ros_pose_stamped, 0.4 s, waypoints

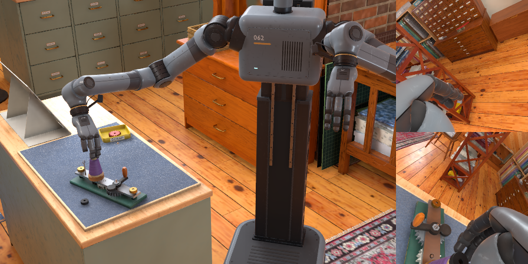R 439 -597 156, 0 -1 -100, 76 65 0, 22, tips 17 27 123, 25 67 125, 6 66 125, -13 41 66. L 557 215 431, 0 1 -100, -100 1 0, 96, tips 17 13 122, 29 -106 123, 6 -107 125, -18 -107 121. Base. Camera 1976 252 1094, -85 -26 -45, -27 96 -3
right_pose: {position: {x: 0.4386, y: -0.5967, z: 0.1555}, orientation: {x: 0.418, y: 0.908, z: -0.003, w: 0.001}}
right_gripper: {position: 0.0224}
right_thumb: {thumb_x: 0.0168, thumb_y: 0.0275, thumb_z: 0.1234}
right_index: {index_x: 0.0253, index_y: 0.0669, index_z: 0.1246}
right_middle: {middle_x: 0.0056, middle_y: 0.0658, middle_z: 0.1249}
right_ring: {ring_x: -0.0132, ring_y: 0.0407, ring_z: 0.0663}
left_pose: {position: {x: 0.5572, y: 0.2147, z: 0.4313}, orientation: {x: -0.704, y: 0.710, z: 0.004, w: 0.002}}
left_gripper: {position: 0.0960}
left_thumb: {thumb_x: 0.0169, thumb_y: 0.0127, thumb_z: 0.1219}
left_index: {index_x: 0.0291, index_y: -0.1060, index_z: 0.1235}
left_middle: {middle_x: 0.0056, middle_y: -0.1069, middle_z: 0.1246}
left_ring: {ring_x: -0.0180, ring_y: -0.1070, ring_z: 0.1210}
base: {forward: 0.0000, left: 0.0000, turn_left: 0.000}

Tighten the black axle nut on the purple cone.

right_pose: {position: {x: 0.4382, y: -0.5959, z: 0.1539}, orientation: {x: 0.576, y: 0.817, z: 0.000, w: -0.003}}
right_gripper: {position: 0.0047}
right_thumb: {thumb_x: 0.0178, thumb_y: 0.0369, thumb_z: 0.1214}
right_index: {index_x: 0.0253, index_y: 0.0619, index_z: 0.1236}
right_middle: {middle_x: 0.0056, middle_y: 0.0608, middle_z: 0.1228}
right_ring: {ring_x: -0.0132, ring_y: 0.0404, ring_z: 0.0621}
left_pose: {position: {x: 0.5571, y: 0.2146, z: 0.4314}, orientation: {x: -0.704, y: 0.710, z: 0.004, w: 0.002}}
